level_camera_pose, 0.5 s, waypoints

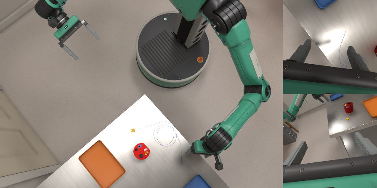R -223 992 393, 66 42 -62, -74 21 -64, 110. L 252 1198 -39, -24 92 -31, -97 -23 6, 83. Camera 2121, 0 98 20, 100 0 0
R444748348566542438426521436110 L563800240476592469403477506083

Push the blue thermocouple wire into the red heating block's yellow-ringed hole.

L550805241488578438401493512018
